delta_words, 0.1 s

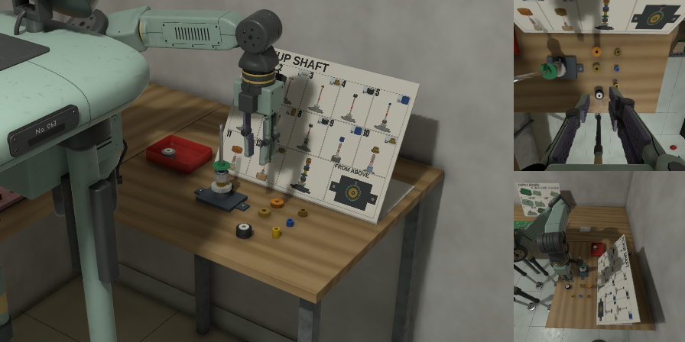R 13 780 1499, 1 100 0, 83 -1 -55, 32. Base. Camera 953, 1 48 88, 100 -1 0

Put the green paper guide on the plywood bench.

R left 27 up 35 away 34 tipaway 0
